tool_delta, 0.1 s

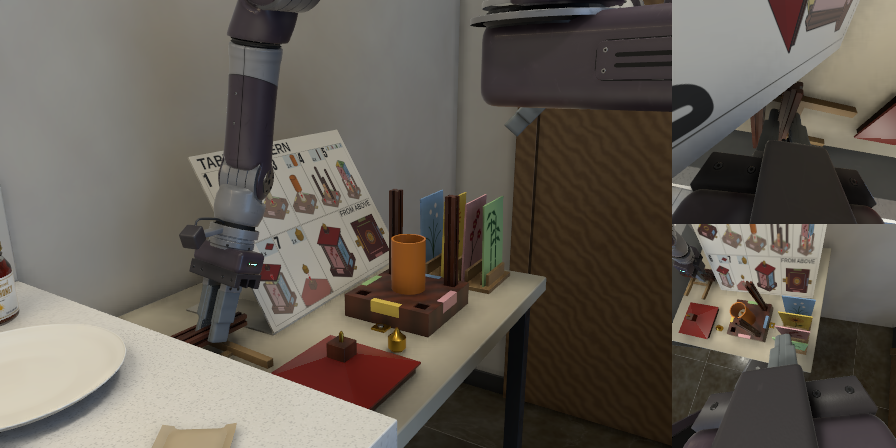R 302 99 975, -65 74 17, 26 1 97, 0. L -186 350 739, -25 94 -24, 79 5 -61, 17. Base. Camera 387, -1 26 97, 100 3 0

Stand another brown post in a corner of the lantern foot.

R500500500500500500501 L500499474501506500483 B500500500
